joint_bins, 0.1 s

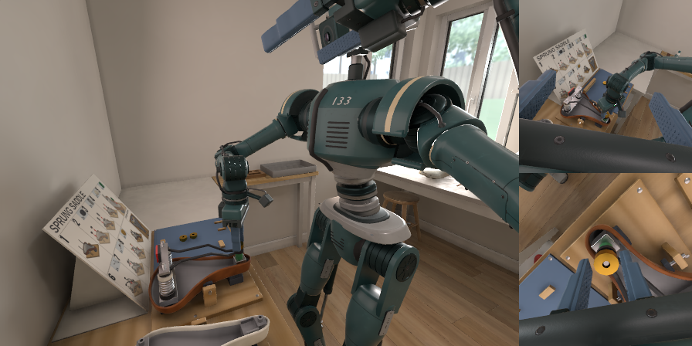R joints 60 18 -77 104 63 -99 111, 376 -14 117, 0 0 -100, 50 87 0, 34. L joints 47 59 14 118 -58 87 -10, 348 245 549, 37 -87 -32, -92 -38 -3, 110. Torso joints 483. Base. Camera 538 553 480, -36 -89 -28, -92 38 -2

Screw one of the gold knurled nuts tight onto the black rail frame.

135 129 120 128 133 134 86 78 127 128 128 128 128 128 128 255 128 128 128 128
